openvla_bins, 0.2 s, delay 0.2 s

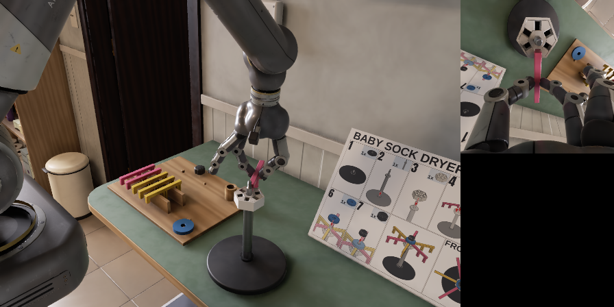R 62 36 877, -5 83 56, -95 -21 23, 6, tips 0 -16 175, 30 96 176, 0 13 178, -30 102 174. Base. Camera 1497, 1 -89 -46

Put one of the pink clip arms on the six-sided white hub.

128 128 128 128 128 128 0 128 128 128 128 128 128 128 128 128 128 128 128 128 128 128
